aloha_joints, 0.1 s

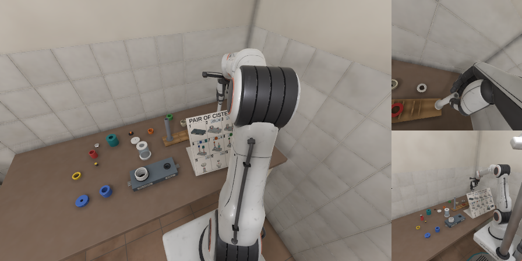R joints 29 17 94 -10 37 -8, 660 -309 213, 0 0 -100, 87 -49 0, 12, tips 21 49 177, 34 82 178, 9 83 178, -14 57 88, -30 57 79. Torso joints 519. Base. Camera 16 123 738, 64 -28 -71, -40 -92 0
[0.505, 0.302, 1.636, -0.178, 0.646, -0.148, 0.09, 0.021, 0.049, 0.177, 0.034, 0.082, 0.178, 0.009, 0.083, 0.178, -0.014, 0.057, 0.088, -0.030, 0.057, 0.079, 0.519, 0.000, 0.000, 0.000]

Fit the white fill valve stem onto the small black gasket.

[0.501, 0.251, 1.644, -0.023, 0.711, -0.440, 0.00, 0.023, 0.068, 0.171, 0.032, 0.074, 0.175, 0.008, 0.072, 0.174, -0.014, 0.058, 0.084, -0.030, 0.058, 0.076, 0.519, 0.000, 0.000, 0.000]
